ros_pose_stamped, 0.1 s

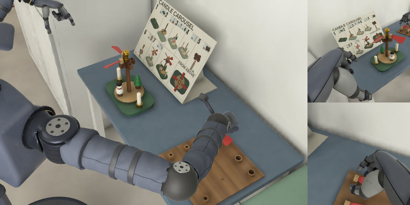R 550 -502 837, 22 40 -89, 88 -48 0, 23, tips 15 20 124, 15 73 125, 6 44 74, -10 40 66, -22 39 60. L 562 214 1031, -15 -41 -90, -74 66 -17, 59, tips 15 3 125, 15 -97 125, 6 -44 74, -10 -40 66, -22 -39 60. Base. Camera -324 -739 1838, 61 36 -71, 50 -87 -1
right_pose: {position: {x: 0.5498, y: -0.5024, z: 0.8368}, orientation: {x: -0.837, y: -0.494, z: -0.204, w: 0.121}}
right_gripper: {position: 0.0230}
right_thumb: {thumb_x: 0.0152, thumb_y: 0.0205, thumb_z: 0.1242}
right_index: {index_x: 0.0151, index_y: 0.0733, index_z: 0.1252}
right_middle: {middle_x: 0.0062, middle_y: 0.0436, middle_z: 0.0739}
right_ring: {ring_x: -0.0098, ring_y: 0.0403, ring_z: 0.0658}
right_little: {little_x: -0.0217, little_y: 0.0391, little_z: 0.0597}
left_pose: {position: {x: 0.5622, y: 0.2142, z: 1.0309}, orientation: {x: 0.383, y: -0.897, z: 0.161, w: 0.154}}
left_gripper: {position: 0.0587}
left_thumb: {thumb_x: 0.0154, thumb_y: 0.0034, thumb_z: 0.1246}
left_index: {index_x: 0.0152, index_y: -0.0969, index_z: 0.1254}
left_middle: {middle_x: 0.0063, middle_y: -0.0436, middle_z: 0.0740}
left_ring: {ring_x: -0.0098, ring_y: -0.0402, ring_z: 0.0660}
left_little: {little_x: -0.0216, little_y: -0.0390, little_z: 0.0599}
base: {forward: 0.0000, left: 0.0000, turn_left: 0.000}

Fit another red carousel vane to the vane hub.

right_pose: {position: {x: 0.5610, y: -0.5076, z: 0.8288}, orientation: {x: -0.837, y: -0.491, z: -0.208, w: 0.121}}
right_thumb: {thumb_x: 0.0151, thumb_y: 0.0206, thumb_z: 0.1239}
right_index: {index_x: 0.0150, index_y: 0.0728, index_z: 0.1251}
right_middle: {middle_x: 0.0062, middle_y: 0.0436, middle_z: 0.0735}
right_ring: {ring_x: -0.0099, ring_y: 0.0400, ring_z: 0.0653}
right_little: {little_x: -0.0215, little_y: 0.0391, little_z: 0.0598}
left_pose: {position: {x: 0.5622, y: 0.2147, z: 1.0307}, orientation: {x: 0.382, y: -0.897, z: 0.161, w: 0.154}}
left_gripper: {position: 0.0588}
left_thumb: {thumb_x: 0.0155, thumb_y: 0.0034, thumb_z: 0.1246}
left_middle: {middle_x: 0.0063, middle_y: -0.0438, middle_z: 0.0736}
left_ring: {ring_x: -0.0099, ring_y: -0.0402, ring_z: 0.0661}
left_little: {little_x: -0.0214, little_y: -0.0391, little_z: 0.0599}
base: {forward: 0.0000, left: -0.0002, turn_left: 0.000}
